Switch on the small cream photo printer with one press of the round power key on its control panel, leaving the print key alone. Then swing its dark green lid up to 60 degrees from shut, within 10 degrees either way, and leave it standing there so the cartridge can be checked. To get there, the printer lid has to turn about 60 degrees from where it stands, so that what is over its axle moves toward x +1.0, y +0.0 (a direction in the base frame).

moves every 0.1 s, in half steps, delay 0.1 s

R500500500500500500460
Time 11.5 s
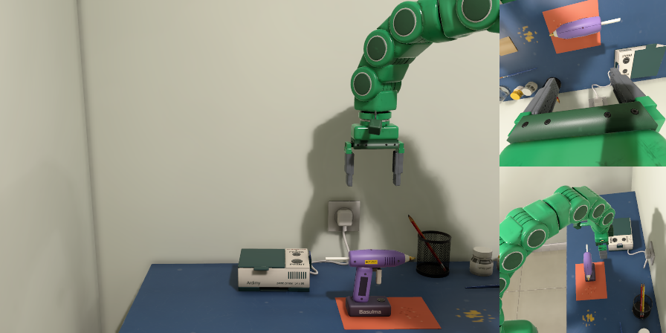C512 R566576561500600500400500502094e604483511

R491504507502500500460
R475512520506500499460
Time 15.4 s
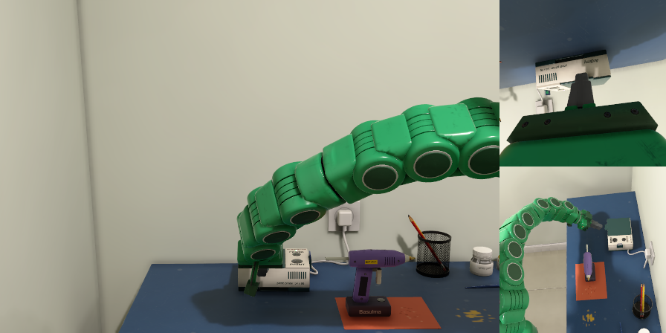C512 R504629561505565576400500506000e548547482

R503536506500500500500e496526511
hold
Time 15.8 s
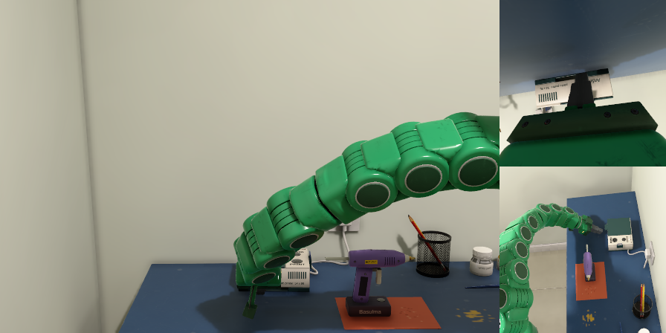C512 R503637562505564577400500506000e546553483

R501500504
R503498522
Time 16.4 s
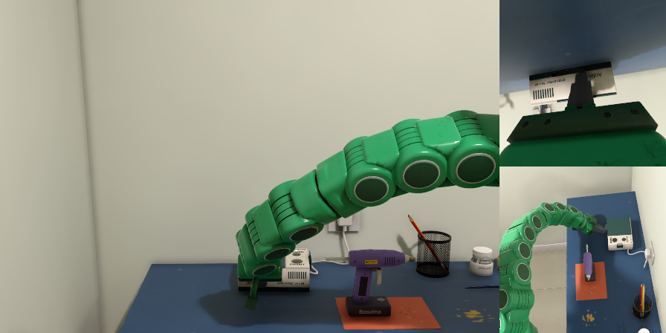C512 R504634567505565576400500506000e547551487

R500422514
R502422526
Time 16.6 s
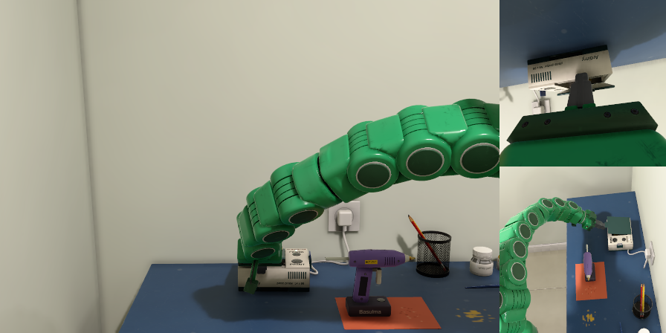C512 R504625568504565576400500506000e548544486

R503422536
R505430546
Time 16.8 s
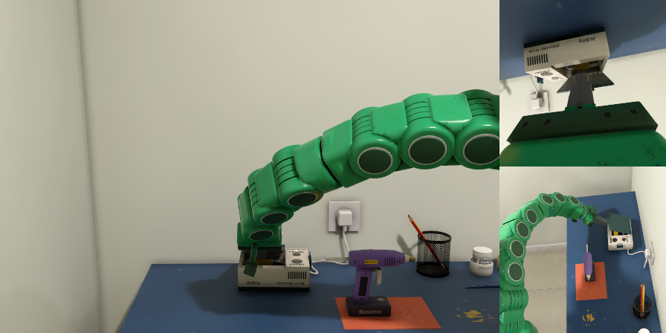C512 R504616570504565576400500506000e549538487

R506440552
R504458544
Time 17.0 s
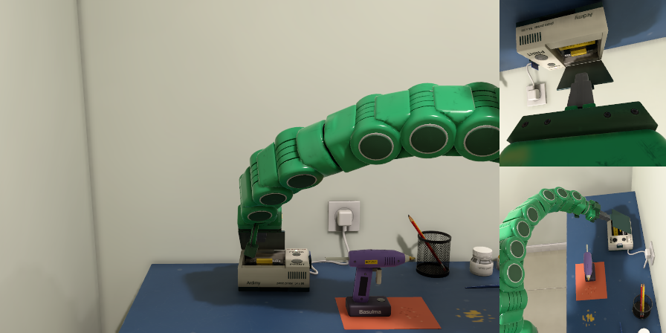C512 R504608575504565576400500506000e551534490

R503478532
R502492516
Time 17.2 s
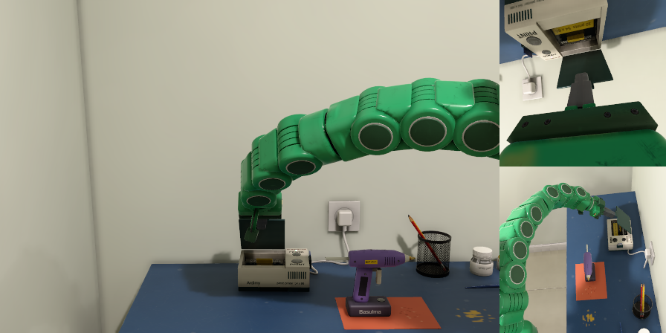C512 R505603580505565576400500506000e552531494

hold
R500498500
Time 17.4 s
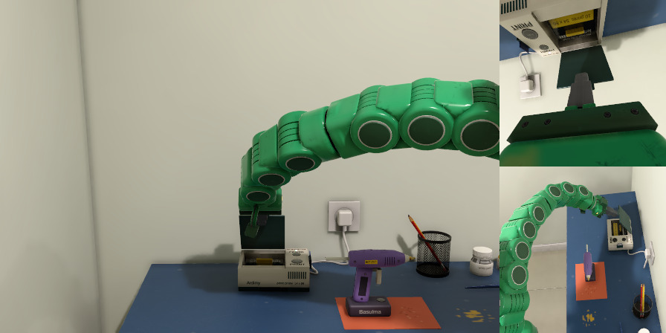C512 R505602582505565576400500506000e552531496

hold
R500498498500500500540
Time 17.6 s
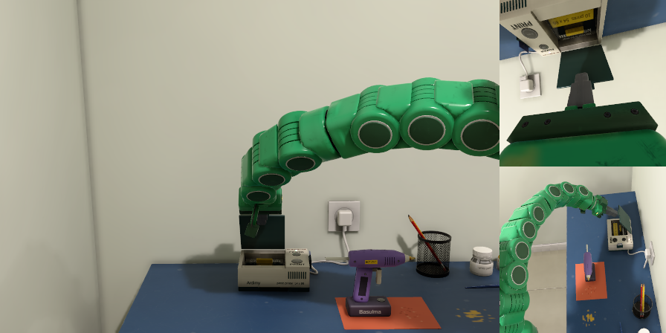C512 R505602582505565576400500506000e553531496

R500492486500500500540
R498482472500500500540
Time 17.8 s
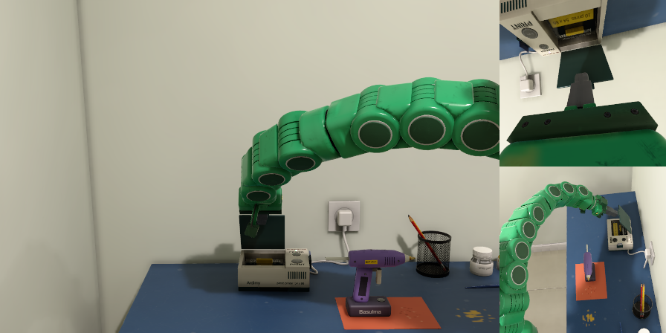C512 R505601581505565576400500506013e553530495

R497470454502500500540
R496462442500500500540
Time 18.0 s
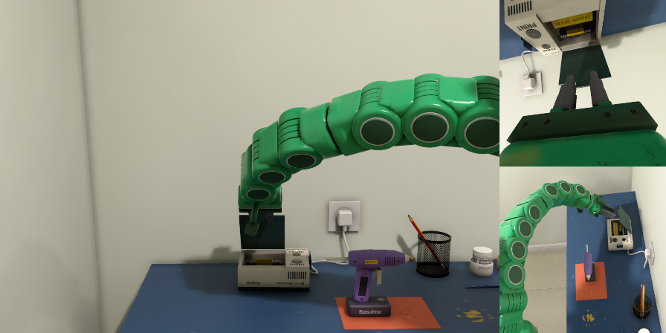C512 R505599578505565576400500506035e553529493

R495456436500500500540
R495458438500502500538
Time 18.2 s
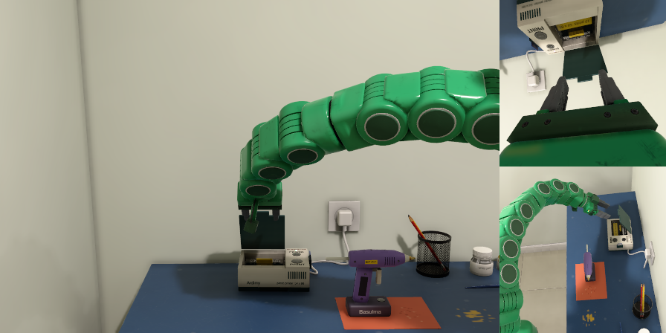C512 R505595571504564576400500506064e553526487

R494466448
R497476464
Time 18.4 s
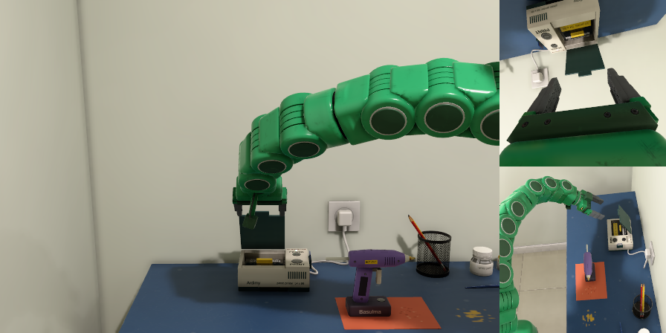C512 R504590563505564576400500506094e553521478

R499488482
R499494494
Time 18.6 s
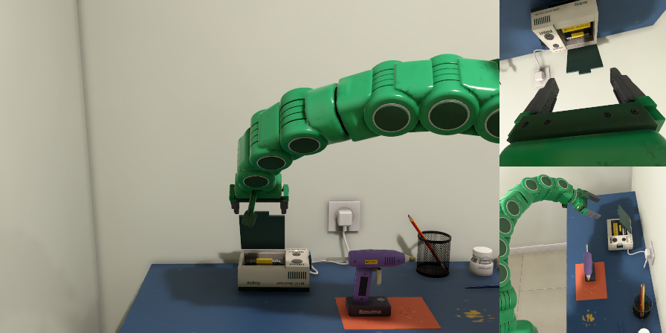C512 R504589561505564576400500507094e553520476

R500498500
hold
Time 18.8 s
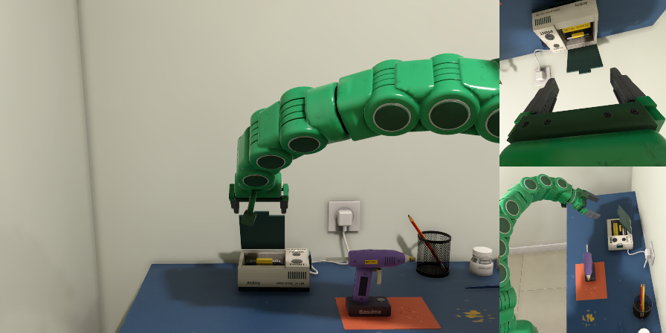C512 R504589561505564576400500507094e553520476

hold
hold
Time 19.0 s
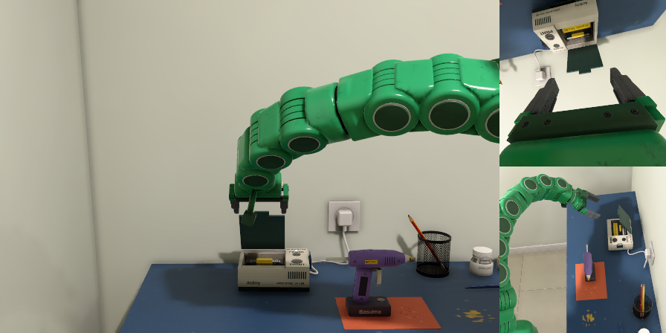C512 R504589561505564576400500507094e553520476

hold
hold
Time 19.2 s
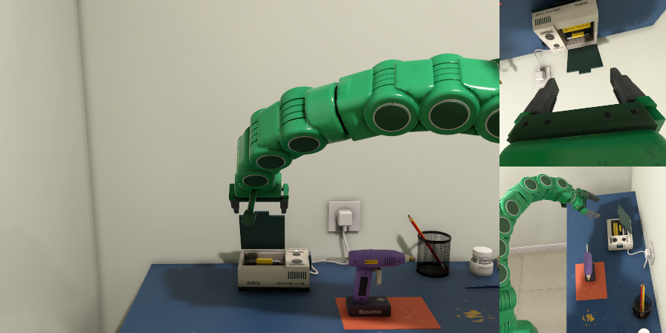C512 R504589561505564576400500507094e553520476

hold
hold
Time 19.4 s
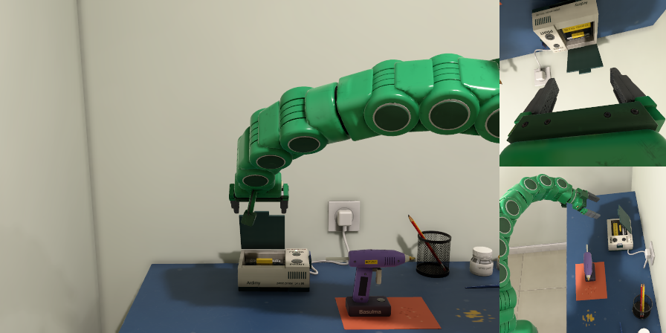C512 R504589561505564576400500507094e553520476

hold
hold
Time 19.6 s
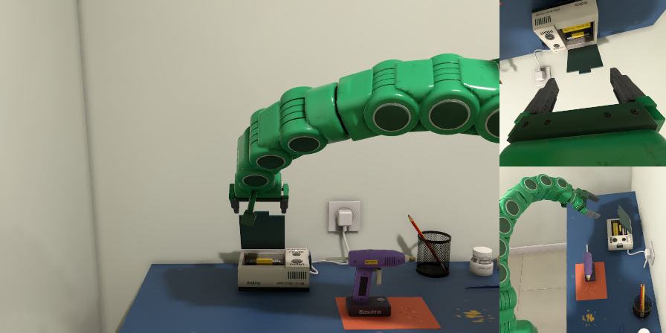C512 R504589561505564576400500507094e553520476

done
